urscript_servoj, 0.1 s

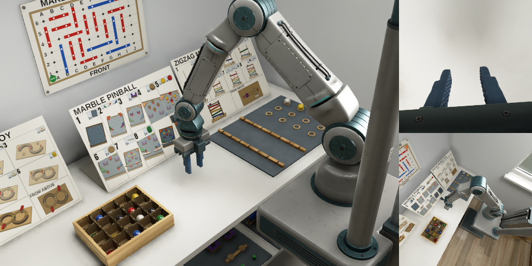R joints -13 41 7 114 -9 26 25, 498 148 846, -1 1 -100, 1 -100 -1, 38. Torso joints 553. Base. Camera -375 842 1741, 63 -53 -57, -67 -74 -6
servoj([-0.2252, 0.7091, 0.1179, 1.9825, -0.1485, 0.4612, 0.4412])
rq_move(166)
set_torso([0.553])
set_base([0.000, 0.000, 0.0000])

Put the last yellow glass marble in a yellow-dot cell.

servoj([-0.1059, 0.6972, 0.1220, 2.0155, -0.1645, 0.4444, 0.3422])
set_base([0.000, 0.000, 0.0001])
